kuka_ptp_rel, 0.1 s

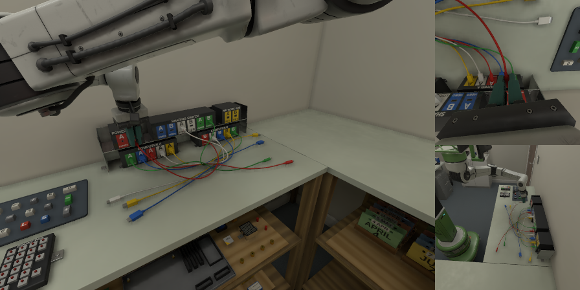R joints -69 75 95 88 -69 -75 -31, 835 184 140, 20 3 -98, -16 99 0, 11. Torso joints 550. Base. Camera 167 245 419, 78 -44 -45, -51 -86 -3

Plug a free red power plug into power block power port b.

PTP_REL {A1 1.64, A2 -0.34, A3 -0.42, A4 -2.66, A5 -0.57, A6 0.55, A7 3.69}
GRIP(0.1)
